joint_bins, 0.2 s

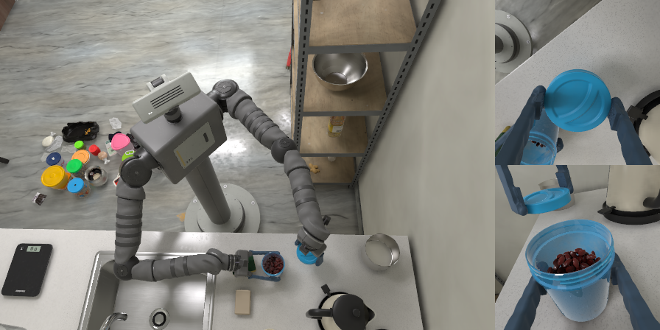R joints 47 50 -63 110 -145 27 16, 627 -90 956, 67 65 -35, 70 -72 0, 82. L joints 94 -2 -84 35 -133 119 84, 689 29 1028, 0 0 -100, 100 -3 0, 91. Camera 832 -267 2364, -38 26 -89, 70 71 -9

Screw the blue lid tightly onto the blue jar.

128 128 128 128 128 128 128 151 130 122 134 136 121 135 183 168
